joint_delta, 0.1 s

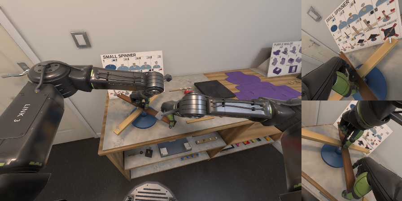R joints 86 40 -87 130 53 -78 70, 412 -59 100, 0 0 -100, 92 38 1, 50, tips 15 2 125, 15 91 126, 6 44 74, -10 40 66, -21 39 60. L joints 101 17 -99 102 70 -105 127, 484 69 122, 0 -1 -100, -70 -71 0, 26, tips 15 -18 124, 15 -76 125, 7 -44 74, -10 -40 66, -21 -39 60. Torso joints 383. Base. Head 3 44. Camera 106 4 516, 72 4 -69, 5 -100 0

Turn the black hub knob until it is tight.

R502500502500503499500499t500499499i500500499m500500500r500500500l500500500 L540456451440591492605500t500500500i501500500m500500500r500500500l500500500 T498 B500500500
